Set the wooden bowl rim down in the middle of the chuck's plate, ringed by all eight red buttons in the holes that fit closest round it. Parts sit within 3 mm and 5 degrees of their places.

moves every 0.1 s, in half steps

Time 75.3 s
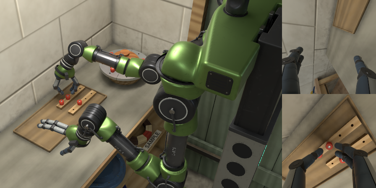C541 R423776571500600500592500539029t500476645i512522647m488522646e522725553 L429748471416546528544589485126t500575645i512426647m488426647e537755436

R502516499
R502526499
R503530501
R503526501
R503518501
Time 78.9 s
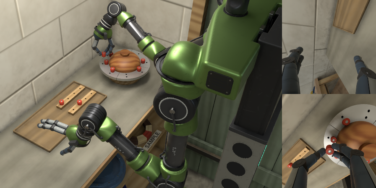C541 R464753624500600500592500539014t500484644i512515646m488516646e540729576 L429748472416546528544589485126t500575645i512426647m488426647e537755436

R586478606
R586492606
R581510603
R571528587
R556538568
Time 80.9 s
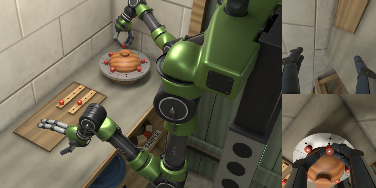C541 R486760652500600500592500539014t500484644i512515646m488516646e549725590 L429748472416546528544589485126t500575645i512426647m488426647e537755436

hold
hold
R502508496
R505518497
R505526497
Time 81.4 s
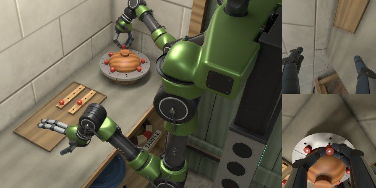C541 R486762652500600500592500539014t500484644i512515646m488516646e549726589 L429748472416546528544589485126t500575645i512426647m488426647e537755436

R503526498
R502522499
R499518498
R501516497
R501514497
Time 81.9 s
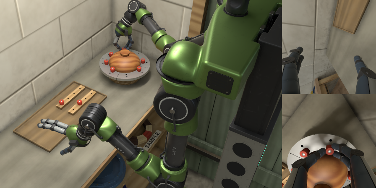C541 R486767652500600500592500539014t500484644i512515646m488516646e550727588 L429748472416546528544589485126t500575645i512426647m488426647e537755436

R502512499
R502508499
hold
R501502497
hold
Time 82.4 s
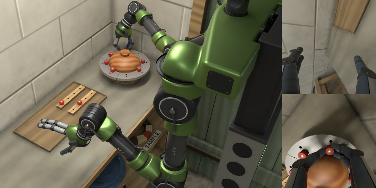C541 R486768652500600500592500539014t500484644i512515646m488516646e550727588 L429748472416546528544589485126t500575645i512426647m488426647e537755436

hold
hold
Rt500502499i500498499m500498499
Rt500501500i500500501m500500501
Rt500498500i500502500m500502500
Rt500497500i500503500m500503500
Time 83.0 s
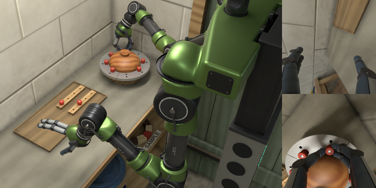C541 R486768652500600500592500539016t500483645i512516647m488516646e550727588 L429748472416546528544589485126t500575645i512426647m488426647e537755436

Rt500496500i500504500m500504500
Ri500504500m500504500
Rt500498500i500504500
Rt500498500i500503500m500502500
R502486499m500502500
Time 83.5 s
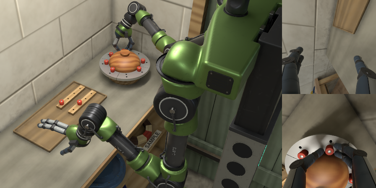C541 R486769652500600500592500539026t500478645i512521646m488521646e550727588 L429748472416546528544589485126t500575645i512426647m488426647e537755436

R502470499t500498501i500502500
R498442494i500501500
R496418486500502500500
R483406463500504500500
R466410434500508500500
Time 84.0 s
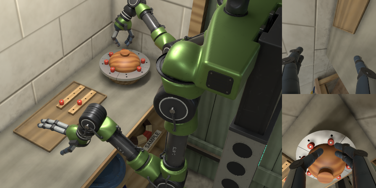C541 R484755649500600500593500537029t500477646i512522647m488522646e549726588 L429748472416546528544589485126t500575645i512426647m488426647e537755436

R450430404500512500500
R440458386500514500500
R438486378500514500500
R437506377500514500500
R437522377500516500500
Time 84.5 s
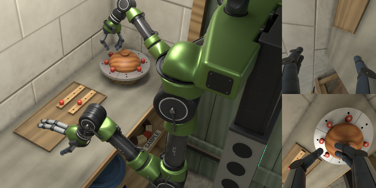C541 R471749625500600501596500528029t500477646i512522647m488522646e544731577 L429748472416546528544589485126t500575645i512426647m488426647e537755436

R437532377498516501500
R438538378498514501500
R438540378500514500500
R438540378500514500500
R438538378500514500500
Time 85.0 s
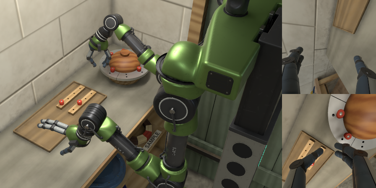C541 R457757599500600500599500517029t500477646i512522647m488522646e542737562 L429748472416546528544589485126t500575645i512426647m488426647e537755436

R437538381500514500500
R437540381500516500500
R439540380501516502500
R439540380499516503500
R444542388499512503500
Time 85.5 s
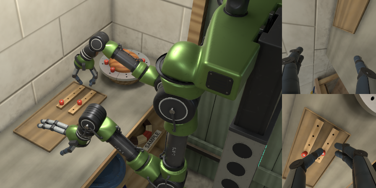C541 R444766574500600500600500506029t500477646i512522647m488522646e539739550 L429748471416546528544589485126t500575645i512426647m488426647e537755436

R452548405498510501500
R465550432500508500500
R479544461
R492532484
R499518496
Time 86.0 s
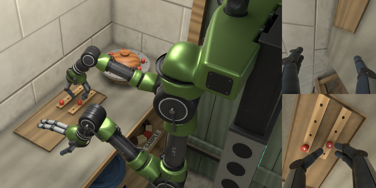C541 R437775562501600500600499501029t500477646i512522647m488522646e537739544 L429748471416546528544589485126t500575645i512426647m488426647e537755436

hold
R503502501
hold
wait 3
R504500502
hold
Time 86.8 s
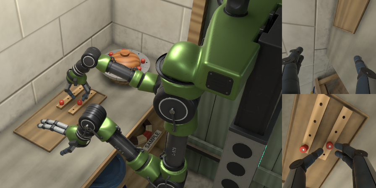C541 R438776562500600500600500501029t500477646i512522647m488522646e537739544 L429748471416546528544589485126t500575645i512426647m488426647e537755436

hold
hold
R503506501
R503516501
R502526499
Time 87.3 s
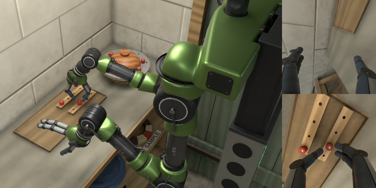C541 R438778563500600500600500501029t500477646i512522647m488522646e538740544 L429748471416546528544589485126t500575645i512426647m488426647e537755436

R502530499
R502526499
R503520501
hold
hold
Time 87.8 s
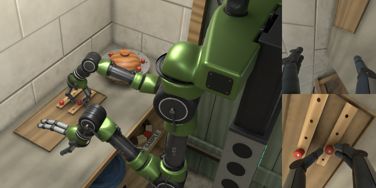C541 R438783563501600500600499501029t500477646i512522647m488522646e539740544 L429748471416546528544589485126t500575645i512426647m488426647e537755436

hold
Rt500505500i500496500m500497500
Ri500490500m500490500
Rt500505500i500493500
Rt500505500i500495500m500496500
Rt500501500i500499500
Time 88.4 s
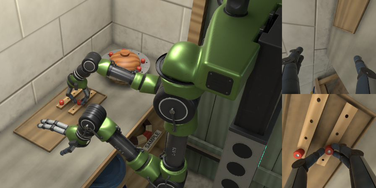C541 R438783563500600500600500501017t500481646i512515647m488515647e539740544 L429748471416546528544589485126t500575645i512426647m488426647e537755436

Rt500504498i500498499m500498499
R502496499t500504498i500497499m500496499
R502484499
R503466501t500504499i500497499m500495499
R512444507
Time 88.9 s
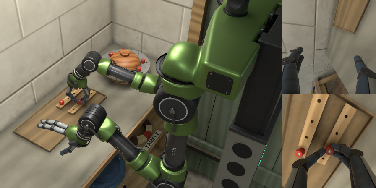C541 R438781563500600500600500501015t500483645i512514646m488515647e538740544 L429748471416546528544589485126t500575645i512426647m488426647e537755436

R526428519500502500500
R552428540500506500500i500497499
R578438561500508500500
R597448576500508500500t500505499i500496499m500495498
R606452582500508500500t500505498
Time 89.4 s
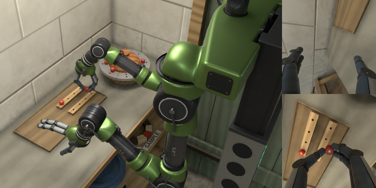C541 R449767572500600500600500498015t500483645i512514646m488515647e544743547 L429748471416546528544589485126t500575645i512426647m488426647e537755436

R606452582500510500500t500506498m500494498
R607454583499510498500
R607460583499510498500
R608466585499510498500
R609474584501510497500
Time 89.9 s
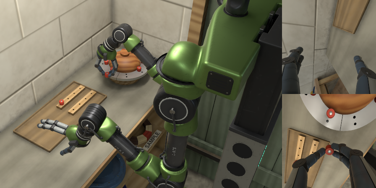C541 R471758589499600500600501491014t500483645i512514646m488515647e554747551 L429748471416546528544589485126t500575645i512426647m488426647e537755436

R608480582502510499500
R596492574502508499500
R578502561500508500500
R551512538t500505499m500495498
R529518519t500503499i500497499m500496498
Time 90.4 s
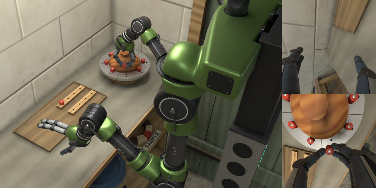C541 R490757604499600500599501484014t500483645i512514646m488515647e563749554 L429748472416546528544589485126t500575645i512426647m488426647e537755436

R512516507
R506512501
R503506501i500498499m500496499
R502504499
hold
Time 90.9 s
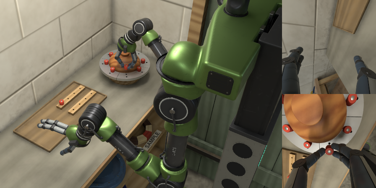C541 R491760605500600500599500484015t500483645i512514646m488515646e564749554 L429748472416546528544589485126t500575645i512426647m488426647e537755436

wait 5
R501498497
hold
hold
hold
R503510498
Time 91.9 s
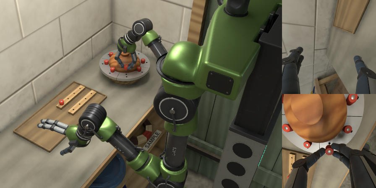C541 R491760605500600500599500484015t500483645i512514646m488515646e564749554 L429748472416546528544589485126t500575645i512426647m488426647e537755436

R504520499
R504528499
R503526501
R502522499
R502518499
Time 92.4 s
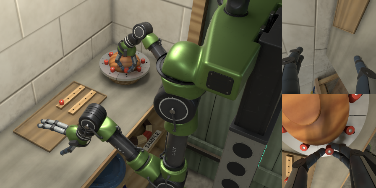C541 R492765605500600500599500484015t500483645i512514646m488515646e566750552 L429748472416546528544589485126t500575645i512426647m488426647e537755436

R502516499
R502516499
R502514499
R502510499
hold
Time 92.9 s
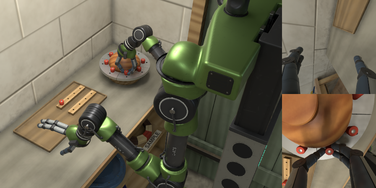C541 R492768605500600500599500484015t500483645i512514646m488515646e567751551 L429748472416546528544589485126t500575645i512426647m488426647e537755436

hold
hold
R502500499t500502499i500499500m500498499
Rt500501500i500500501m500500501
Rt500499500i500502500m500502500
Rt500497500i500503500m500503500
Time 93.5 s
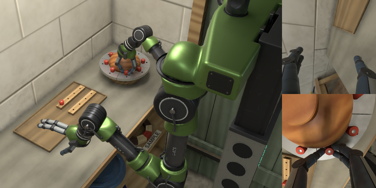C541 R492768605500600500599500484016t500482645i512515647m488516647e567751551 L429748472416546528544589485126t500575645i512426647m488426647e537755436

Rt500496500i500504500m500504500
Rt500495500i500506500m500506500
Ri500506500
Rt500498500
hold
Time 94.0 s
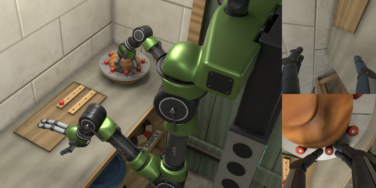C541 R492769605500600500599500484028t500476645i512521647m488522647e567751551 L429748472416546528544589485126t500575645i512426647m488426647e537755436

hold
R502490499
R502474499
R497450495
R487430492
R464434478500498500500
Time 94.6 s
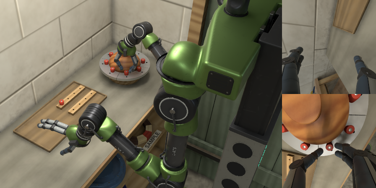C541 R491762604499600500599501484029t500476645i512522647m488522647e565750553 L429748472416546528544589485126t500575645i512426647m488426647e537755436

R432462458500494500500
R405492442499492498500
R391512435500490500500
R387518433500492500500
R389520432500492500500
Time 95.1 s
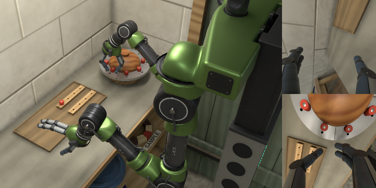C541 R472759594500600500599500489029t500476645i512522647m488522647e554746553 L429748472416546528544589485126t500575645i512426647m488426647e537755436

R389520432501492502500
R390522433501490502500
R390522433501490502500
R388520434499492503500
R388520434499492503500
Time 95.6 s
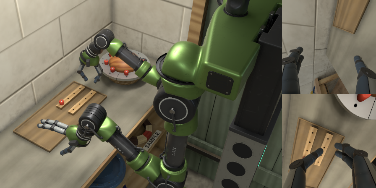C541 R448764580501600500600499496029t500476645i512522647m488522647e540740550 L429748471416546528544589485126t500575645i512426647m488426647e537755436

R388520434499492503500
R390520433501490502500
R390520433501492502500
R401524440501492502500
R419534452499494503500
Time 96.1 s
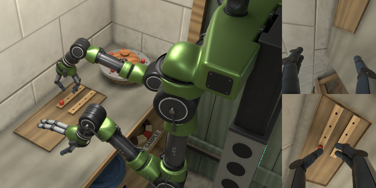C541 R424769566501600500600499502029t500476645i512522647m488522647e524729547 L429748471416546528544589485126t500575645i512426647m488426647e537755436

R446540468
R472536482499498503500
R491526494
R500516500
hold
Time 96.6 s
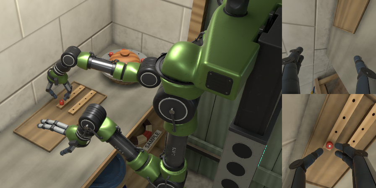C541 R417776561500600500600500504029t500476645i512522647m488522647e519724546 L429748471416546528544589485126t500575645i512426647m488426647e537755436

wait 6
R503498501
hold
hold
R503506501
R503516501
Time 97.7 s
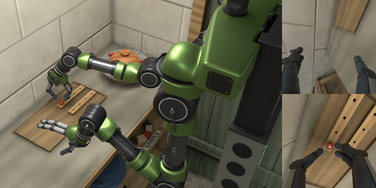C541 R417777561500600500600500504029t500476645i512522647m488522647e519724546 L429748471416546528544589485126t500575645i512426647m488426647e537755436

R503526501
R503530501
R503526501
R503518501
R503508501
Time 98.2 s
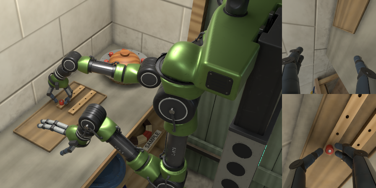C541 R417782562500600500600500504029t500476645i512522647m488522647e520724546 L429748471416546528544589485126t500575645i512426647m488426647e537755436

hold
R502500499
Rt500504500i500496500m500496500
Rt500508500i500492500m500493500
Rt500504499i500497499m500497499
Rt500502500i500498500m500497500
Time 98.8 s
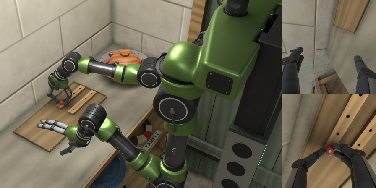C541 R417783561500600500600500504019t500482645i512517646m488518647e519724546 L429748471416546528544589485126t500575645i512426647m488426647e537755436

R503498501t500505500i500495500m500495500
Rt500504500i500496500m500496500
Rt500502500i500495500m500495500
Rt500502499i500499499m500498499
Rt500506497i500497498m500496498
Rt500507497i500496498m500496498
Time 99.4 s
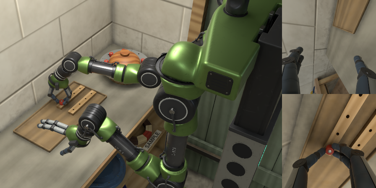C541 R417783562500600500600500504015t500484645i512516646m488516647e520724546 L429748471416546528544589485126t500575645i512426647m488426647e537755436

R503496501m500495498
R503482501
R504466502i500495499
R511444510500502500500
R523430521
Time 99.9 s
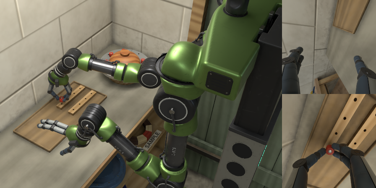C541 R418777562500600500600500503014t500484645i512515646m488516646e520725546 L429748471416546528544589486126t500575645i512426647m488426647e537755436

R548430545500506500500
R573440569500510500500
R590448587500512500500
R596454593499514498500
R597456594499514498500
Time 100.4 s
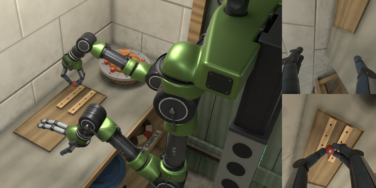C541 R433765578499600500600501496014t500484645i512515647m488516646e529732551 L429748471416546528544589485126t500575645i512426647m488426647e537755436

R597458594499514498500
R597456594500514500500
R597456594500514500500
R597456594501514497500
R597458594501512497500
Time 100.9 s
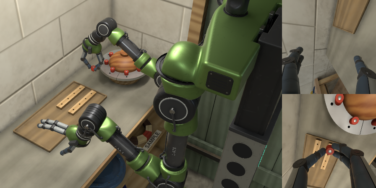C541 R453756598499600500599501486014t500484645i512515647m488516646e539737558 L429748471416546528544589485126t500575645i512426647m488426647e537755436

R596456593501512497500
R597456594500514500500
R597456594500514500500
R597458594499514498500
R597462594501514497500
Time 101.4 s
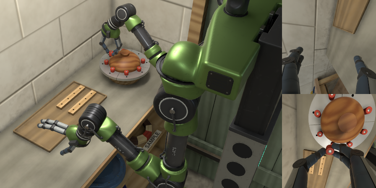C541 R474747618500600500597500476014t500484645i512515647m488516646e546738566 L429748472416546528544589485126t500575645i512426647m488426647e537755436

R597470594501514497500
R598486596500514500500
R597502594500514500500
R595528591500512500500
R588550584502512499500
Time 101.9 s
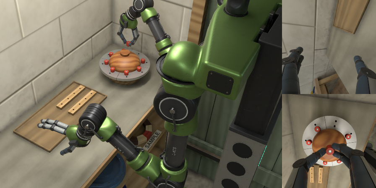C541 R494747638500600500594500466014t500484645i512515647m488516646e554738575 L429748472416546528544589485126t500575645i512426647m488426647e537755436

R572562567502510499500
R554562551502508499500
R534550530
R519536514
R507522503
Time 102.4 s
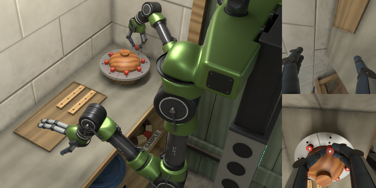C541 R503758647500600500593500462014t500484645i512515647m488516646e561740575 L429748472416546528544589485126t500575645i512426647m488426647e537755436

R502512499
R502506499
hold
hold
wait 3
R499498496
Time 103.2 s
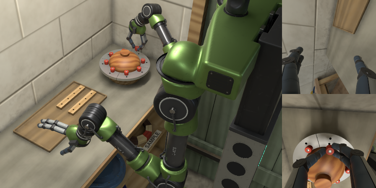C541 R503760647500600500593500462014t500484645i512515647m488516646e561741575 L429748472416546528544589485126t500575645i512426647m488426647e537755436

hold
hold
hold
R501508497
R501520497
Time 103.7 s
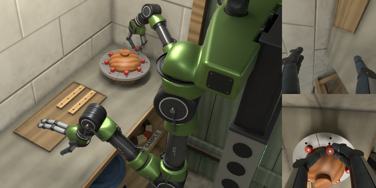C541 R503761647500600500593500462014t500484645i512515647m488516646e561741574 L429748472416546528544589485126t500575645i512426647m488426647e537755436

R502528496
R501526497
R502522499t500505499i500494498m500494498
R502518499
R502516499
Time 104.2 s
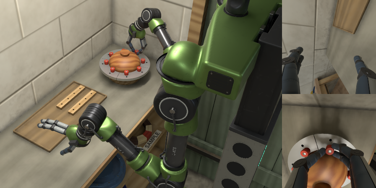C541 R503766647500600500593500462014t500484645i512515646m488515646e562742573 L429748472416546528544589485126t500575645i512426647m488426647e537755436

R502514499
R501512497
R501510497
hold
hold
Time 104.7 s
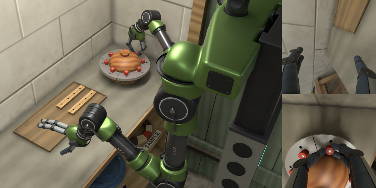C541 R503768647500600500593500462015t500483646i512515646m488515646e563743572 L429748472416546528544589485126t500575645i512426647m488426647e537755436

hold
hold
Rt500504499i500497499m500497499
Rt500501500i500499500m500499500
Rt500499500i500501500m500501500
Rt500498500i500502500m500502500
Rt500497500i500504500m500504500
Rt500496500i500505500m500505500
Rt500495500i500506500m500505500
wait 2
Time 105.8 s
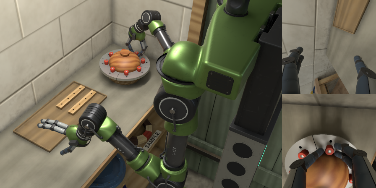C541 R503769647500600500593500462027t500477646i512521646m488521646e563743572 L429748472416546528544589485126t500575645i512426647m488426647e537755436

R502498499m500501500
R502496499t500496500i500504500m500504500
R502480499t500488500i500512500m500513500
R502460499t500485500i500515500m500516500
R502432499
